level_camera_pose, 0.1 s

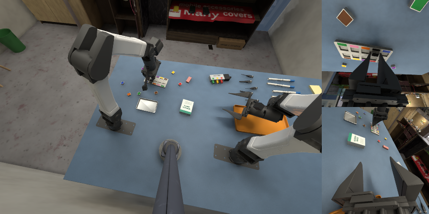R 315 516 299, -76 35 56, 26 -62 74, 75. L -61 603 503, 8 95 32, -94 -3 34, 23. Camera 1426, 0 88 47, 100 0 0
R579629325424535556526438574075 L485651376508595532406497534023

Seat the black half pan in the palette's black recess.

L485649375509594531407497536033
